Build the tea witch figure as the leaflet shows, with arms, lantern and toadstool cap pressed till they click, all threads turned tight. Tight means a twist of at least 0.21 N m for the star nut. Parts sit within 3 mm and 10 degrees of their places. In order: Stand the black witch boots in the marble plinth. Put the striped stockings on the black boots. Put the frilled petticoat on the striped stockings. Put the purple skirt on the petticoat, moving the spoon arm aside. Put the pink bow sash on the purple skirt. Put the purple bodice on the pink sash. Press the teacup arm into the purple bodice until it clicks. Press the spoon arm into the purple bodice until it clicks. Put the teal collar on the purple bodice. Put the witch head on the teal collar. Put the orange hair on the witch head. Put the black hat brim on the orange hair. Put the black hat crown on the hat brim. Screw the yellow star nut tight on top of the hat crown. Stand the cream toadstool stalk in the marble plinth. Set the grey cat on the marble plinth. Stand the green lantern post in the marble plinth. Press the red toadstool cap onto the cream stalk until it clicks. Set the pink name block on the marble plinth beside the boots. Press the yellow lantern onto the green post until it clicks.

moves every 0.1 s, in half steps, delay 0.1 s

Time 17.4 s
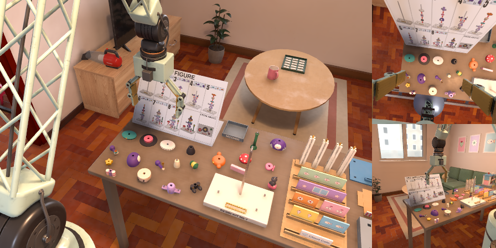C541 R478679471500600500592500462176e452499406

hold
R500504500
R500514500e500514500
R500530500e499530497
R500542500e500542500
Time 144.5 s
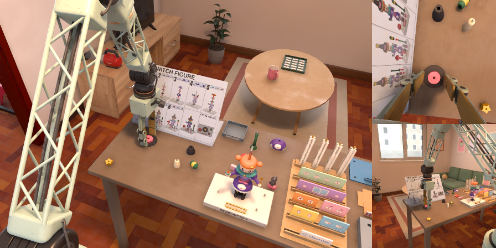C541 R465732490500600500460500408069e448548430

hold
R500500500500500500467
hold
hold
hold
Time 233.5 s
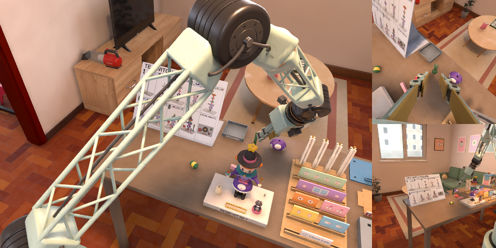C541 R591705466485587546595501530038e523557382

R500506507
hold
hold
hold
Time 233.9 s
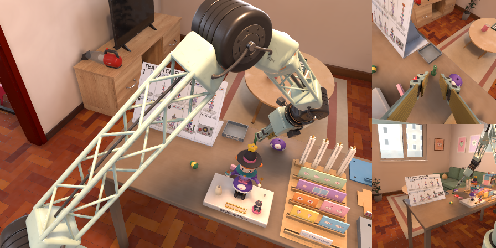C541 R591707468484587547595500531038e524559383

R497520510
R493540521
R490556529
R489556531
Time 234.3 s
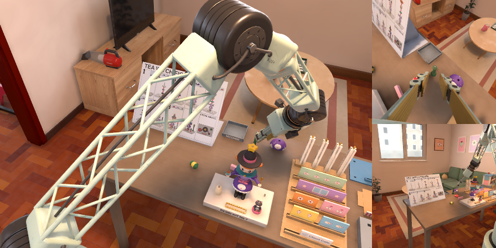C541 R590712470484587548595500531038e526561385

R492554530
R491550527
R493536521
R494526515
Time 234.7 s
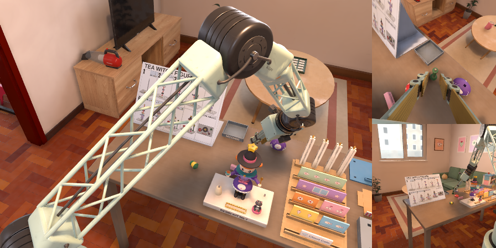C541 R588723476484587547595500531038e529568392

R498514508
hold
hold
hold
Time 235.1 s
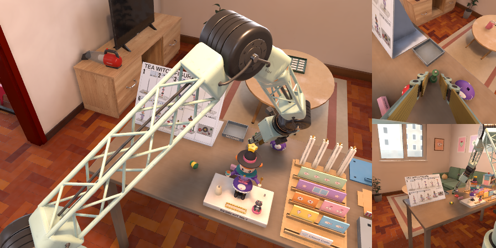C541 R587727479484587548595500531038e529571394

R501500498500500500470
hold
R500500500
hold
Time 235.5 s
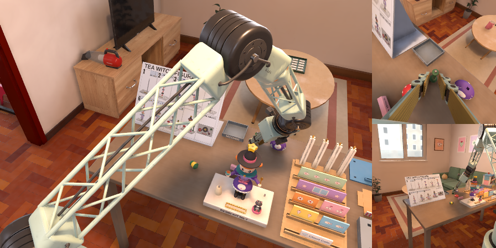C541 R588727478485587548595500531025e529571394

hold
hold
R499496497500500500496
R500482488500498500500
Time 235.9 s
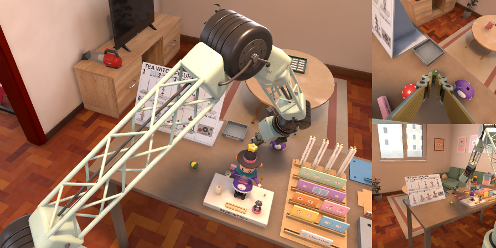C541 R587727478484587548595500531011e529571394

R500464472500494500500
R498460443500488500500
R496466419499482502500
R498476407499478502500
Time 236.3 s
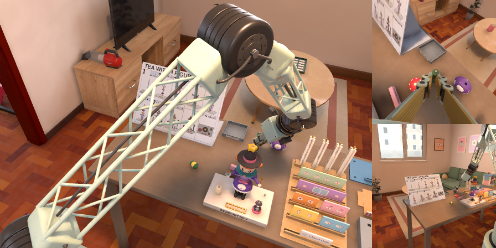C541 R587720470483587547593498537011e528566389

R496482403498476503500
R496490403497476505500
R497490401498476503500
R497492401496476502500
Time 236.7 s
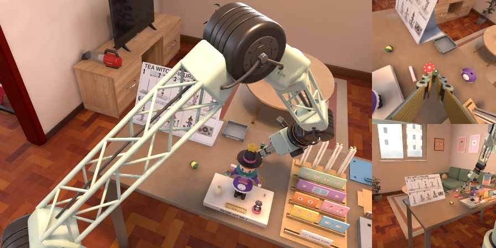C541 R587716449475586544586498551011e530561377

R498494400496478502500
R498496400496478502500
R497494401496476502500
R496492406496476502500
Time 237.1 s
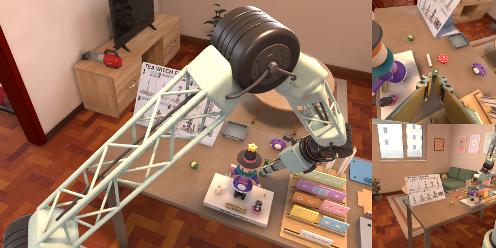C541 R586715427469586540577498564011e532559367

R497494413496478502500
R498496432496482502500
R498496455496488502500
R500498477
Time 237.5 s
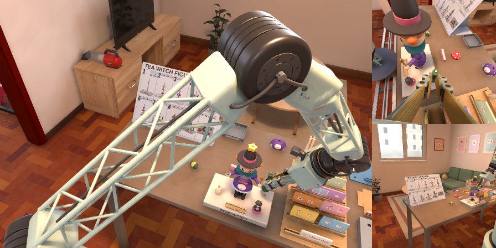C541 R585713410463586535568499574011e534558358

hold
hold
hold
R502512501500498500500
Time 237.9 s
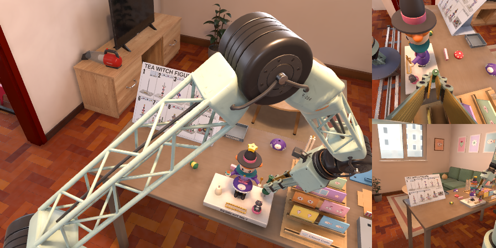C541 R585713408462586533566500575011e534558357

R500522500501496498500
R500522500
R501516498
R500514500
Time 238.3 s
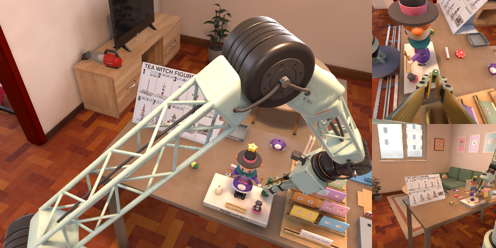C541 R585717409462587533565500576011e536560358

R500514500
R500512500
R500512500
hold
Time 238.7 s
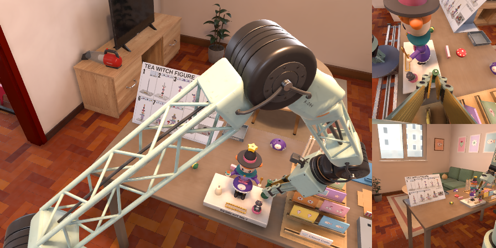C541 R585719408462587533565500576011e538562358

hold
R500500500500500500517
hold
hold
hold
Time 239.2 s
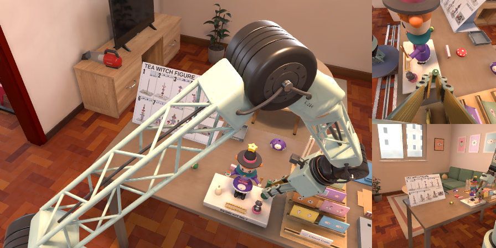C541 R585720408462587533565500576018e538562358

R503498499
R511480493
R520456481498500499540
R531434467494500494540
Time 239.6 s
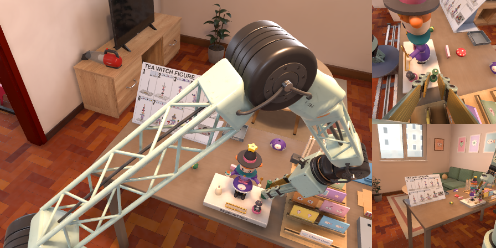C541 R586719408462587533565500576028e538562358

R539428465489498487540
R532434500481498477529
R520446546473498471500
R505462584470496469500
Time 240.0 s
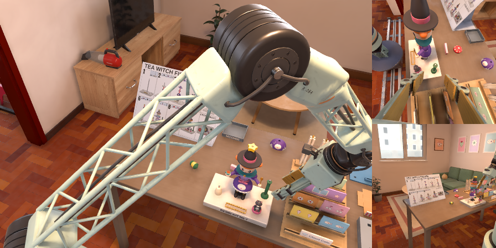C541 R594704403470592527565499576080e529553356

R493476597472496468500
R480494599472496468500
R468504592473496466500
R462518587473496466500
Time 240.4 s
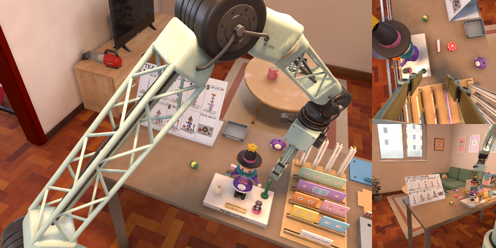C541 R593698421491599506563501578080e514546373

R456522581476498465500
R454528580476498465500
R450530580476496465500
R451538582477496468500
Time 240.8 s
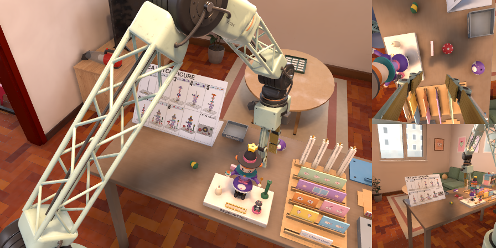C541 R584703439515598488562500578080e501545391

R452546581477496471500
R454554580482496476500
R457558575486498480500
R467554562492498486500
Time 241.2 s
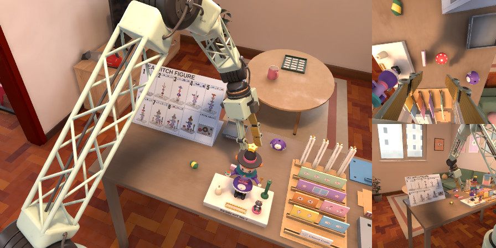C541 R575711454533591475560501580080e492553413

R479546545
R488528525
hold
R499502502
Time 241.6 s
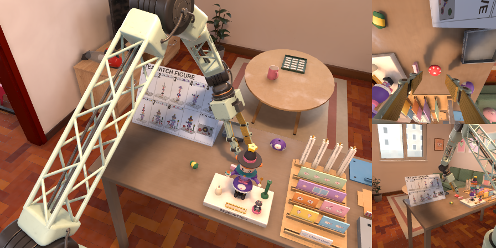C541 R569721466540586469560501580080e489562426

hold
R500502500500500500500
hold
hold
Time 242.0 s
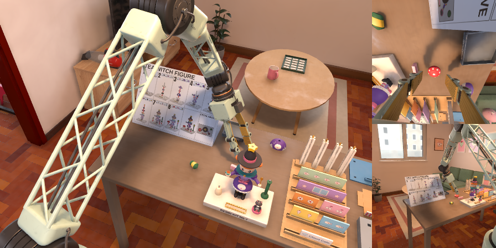C541 R569722466540586470560500580080e489562426

R507514495
R515530490
R517538487
R514534487
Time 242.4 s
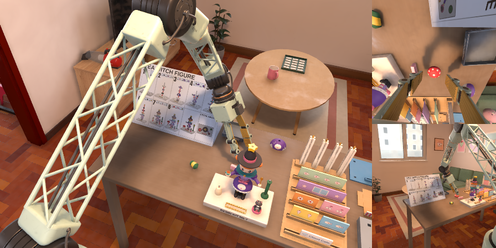C541 R570724466540586470560500580080e491564427

R512528491
R511522493
hold
hold
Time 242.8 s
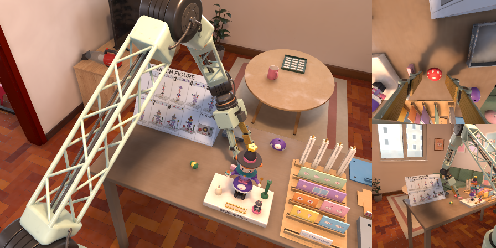C541 R573731463540586470560500580080e495567428

R500500500
hold
hold
hold
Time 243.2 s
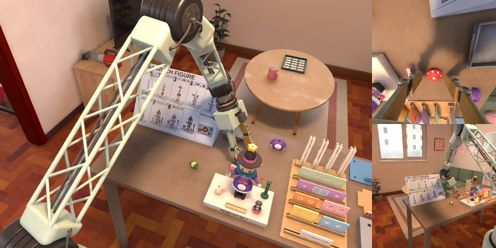C541 R573732463540586470560500580080e495568428

R500500500500500500468
hold
hold
hold
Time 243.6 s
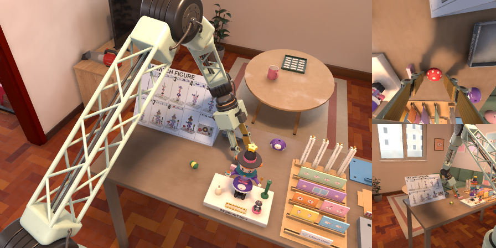C541 R573732463540586470560500580063e495568428

hold
hold
R495488497
R485468494500500500495
R467450481
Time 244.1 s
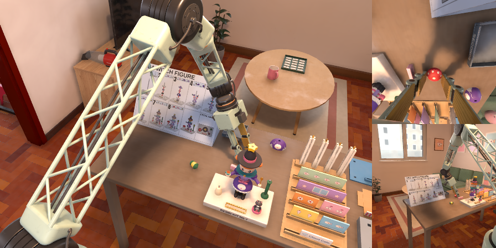C541 R573731463540586470560500580052e494567427

R446444462
R436450443499502502500
R436462426499504502500
R444474417498506503500
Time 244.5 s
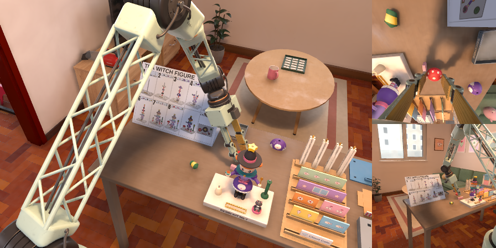C541 R563720455542586471559498581052e486554420

R446478414495508504500
R450480411495508504500
R449482408495508504500
R451482409496506502500
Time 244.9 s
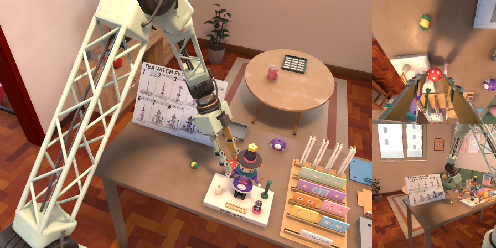C541 R551715437541586470561498579052e479543409

R453484413496506502500
R459486426496506502500
R472490445496506502500
R484494468
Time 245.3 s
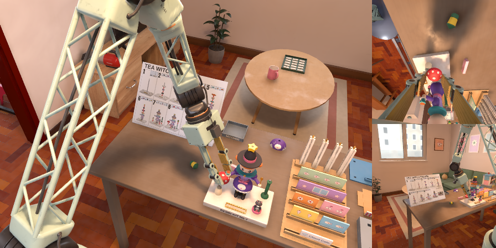C541 R541711419540587470563498577052e474534399

R495500485496504502500
hold
hold
R499500502
